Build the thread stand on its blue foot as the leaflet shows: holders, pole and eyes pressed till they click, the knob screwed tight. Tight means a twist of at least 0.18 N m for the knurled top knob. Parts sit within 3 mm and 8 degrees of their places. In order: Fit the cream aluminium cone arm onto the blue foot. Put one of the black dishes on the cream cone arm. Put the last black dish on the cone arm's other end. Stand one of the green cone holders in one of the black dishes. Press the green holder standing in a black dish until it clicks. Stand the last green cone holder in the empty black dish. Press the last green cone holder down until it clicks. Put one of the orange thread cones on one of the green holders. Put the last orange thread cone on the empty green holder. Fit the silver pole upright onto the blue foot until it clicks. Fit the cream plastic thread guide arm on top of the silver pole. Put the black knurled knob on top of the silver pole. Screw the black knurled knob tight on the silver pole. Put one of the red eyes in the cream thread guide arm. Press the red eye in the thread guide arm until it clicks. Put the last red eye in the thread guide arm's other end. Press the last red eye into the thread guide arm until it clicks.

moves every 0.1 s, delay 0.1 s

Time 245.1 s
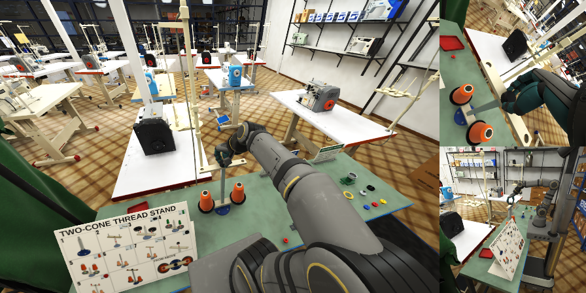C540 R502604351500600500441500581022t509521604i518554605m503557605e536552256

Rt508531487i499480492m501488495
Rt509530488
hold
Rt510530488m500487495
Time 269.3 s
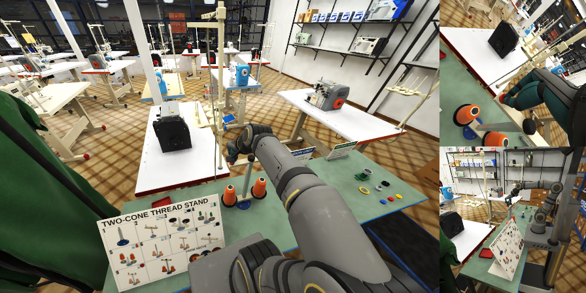C540 R512600354500600503463497593005t512525604i513549607m506536560e534553252

R500461500t500481500i499524498
R500466501
R500476501i500505499
hold
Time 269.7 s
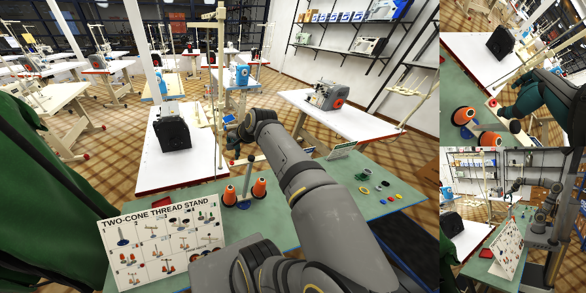C540 R512589354500600503463497593035t512506605i512572605m506536562e534552252

hold
hold
hold
hold
B496498500
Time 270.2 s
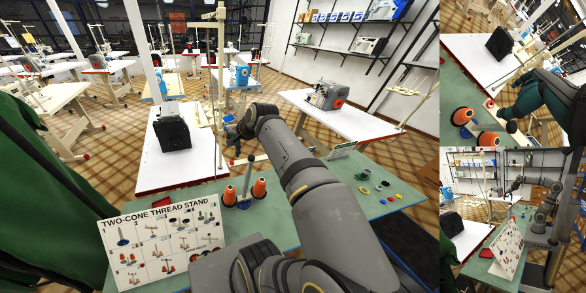C540 R512588354500600503463497593036t512506604i513573605m506536562e534552253

B486494500
B471489500
B458484500
B450481500
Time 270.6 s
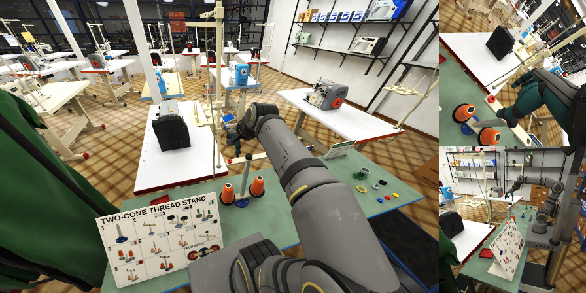C540 R512588354500600503463497593036t512506604i513573605m506536562e536552250

B450480500
B455482500
B465486500
B479492500
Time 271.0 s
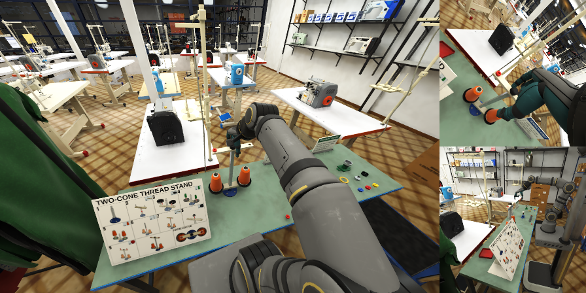C540 R511588354500600503463497593036t512506604i513573605m506536562e534552252

hold
hold
hold
hold
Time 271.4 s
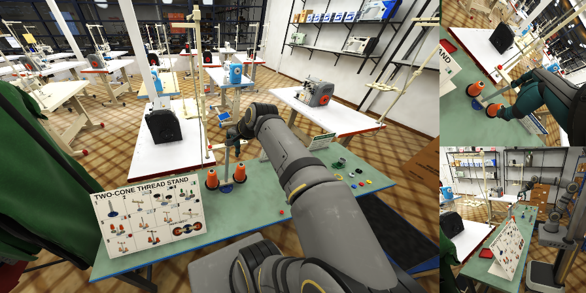C540 R512588354500600503463497593036t512506604i513573605m506536562e534552252

hold
hold
hold
hold
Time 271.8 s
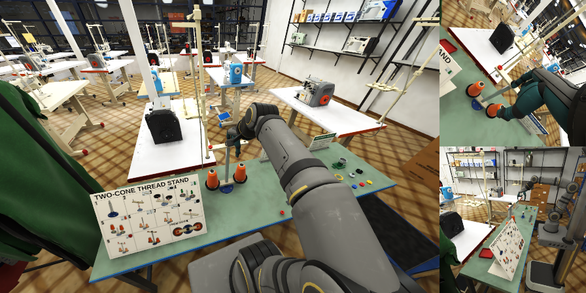C540 R512588354500600503463497593036t512506604i513573605m506536562e534552253

R502503503499499499500
R506510507499499498500e494497506
R511519512497497496500e489495512
R517529517496496495500e484494518
R526538521495495494500e482493526
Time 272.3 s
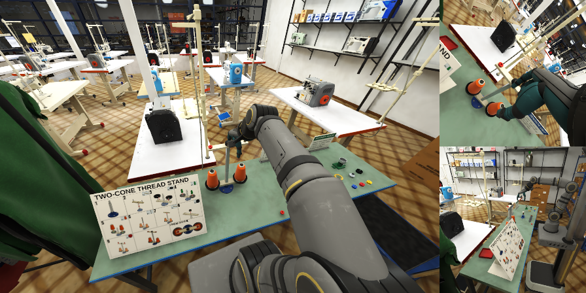C540 R514593357503600501461500592036t512506604i513573605m506536562e531551256

R535548523494494494500e482493534
R545558524493494494500e485493542
R554568522493494496500e492495549
R564576518494495498500e501498554
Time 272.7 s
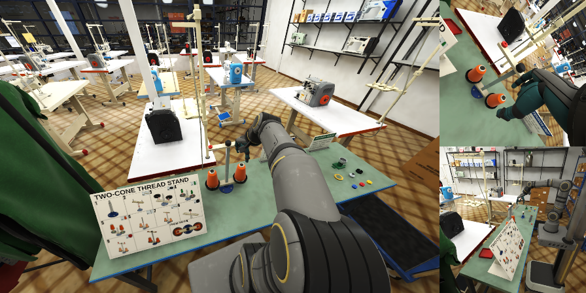C540 R527609363510599494455510589036t512506604i513573605m506536562e526549268

R572581510495496500500
R577584501497497502500
R578586491499499503500e536511550
R577586482501501504500e546516542
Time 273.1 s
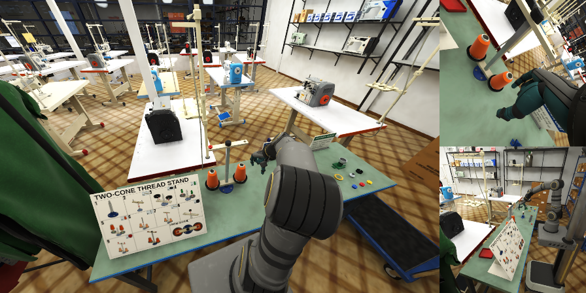C540 R549635365508599490452513587036t512506604i513573605m506536562e531550285

R572582474503504504500e555520531
R566577467505506504500e558523520
R557570463506507504500e558524510
R547562462506507503500e555524501
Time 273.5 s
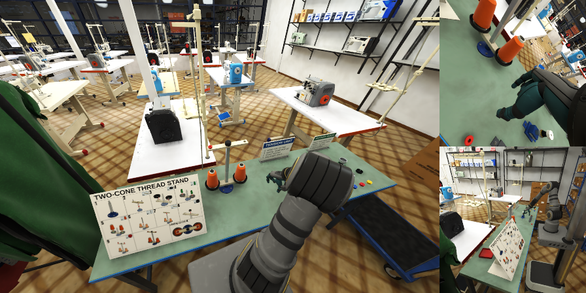C540 R570660356503600493456507589036t512506604i513573605m506536562e548557294

R537553465505507502500e549523495
R529544469505507501500
R521534474504506501500
R514524481503505500500
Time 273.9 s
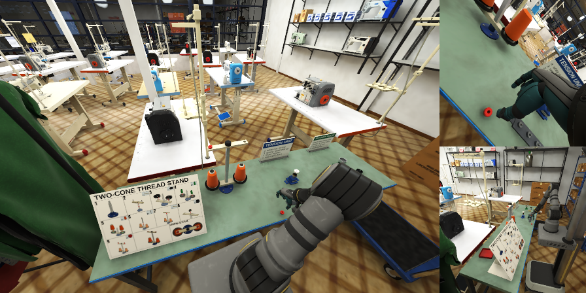C540 R580675346500600499462501593036t512506604i513573605m506536562e562564292

R507515488
hold
hold
hold
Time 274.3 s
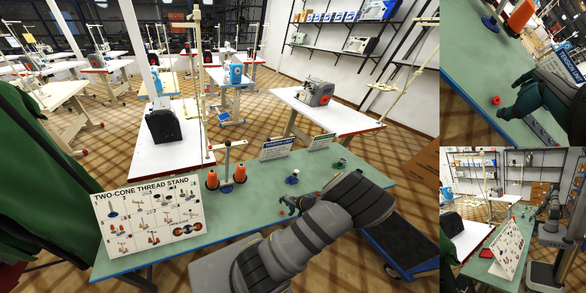C540 R582679343500600500465500594036t512506604i513573605m506536562e565565290

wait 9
R498507501t500506500i500495500
R497514501
R497522501i500495500
R499525501t500504500i500495500
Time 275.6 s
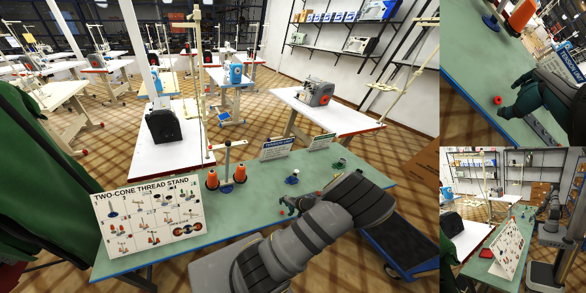C540 R582681343500600500465500594029t512510605i513568605m506536562e567567291

R499523500t500504500i500495500
R499518500i500495500
R499511500t500504500i500495500
Rt500504500i500495500
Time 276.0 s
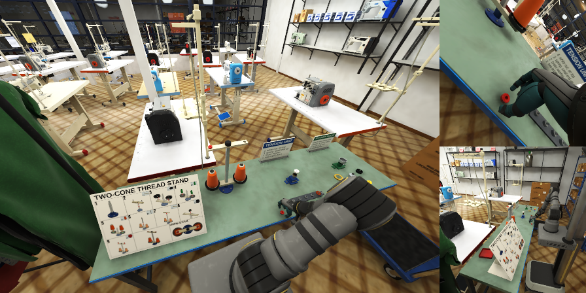C540 R582688343500600500465500594023t513514605i513563605m506536562e571572291

R500502501t500504500i500495500
Rt500504500i500495500
Rt500504500i500495500
Rt500505500i500495500
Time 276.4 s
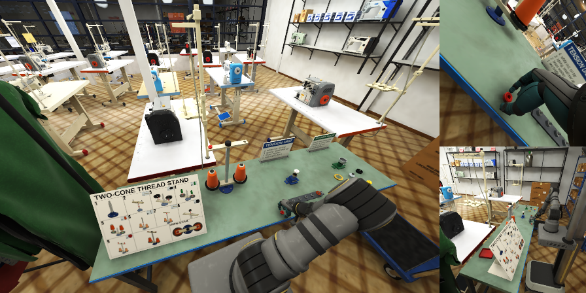C540 R582689343500600500465500594016t513518605i513557605m506536562e572572292

Rt500505500i500495500
Rt500505500i500495500
Rt500505500i501495500
Rt500501499i500498499
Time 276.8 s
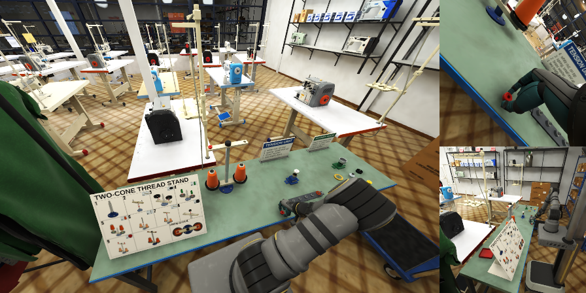C540 R582689343500600500465500594009t513523605i513552606m506536562e572572292

Rt500506498i501494498m500500499
Rt501510497i502490496m500500497
Rt501512497i502489496
Rt502512497i502489496m500500497
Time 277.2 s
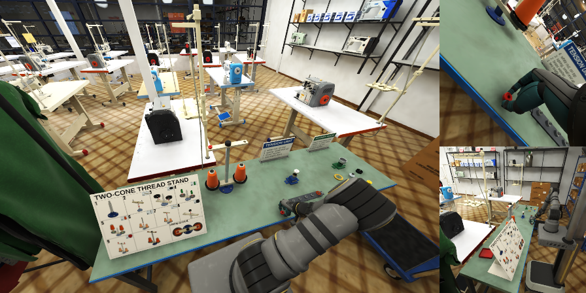C540 R582689343500600500465500594007t513524604i513551605m506536560e572572292

Rm500500497
hold
Rm500500497
hold
R499497500
R499489500m500500498
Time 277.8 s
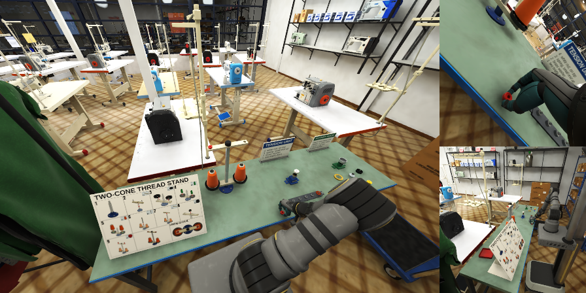C540 R582689343500600500465500594007t513524604i514550605m506536556e572572292

R498478501
R496463504
R493451507m500501499
R489441510
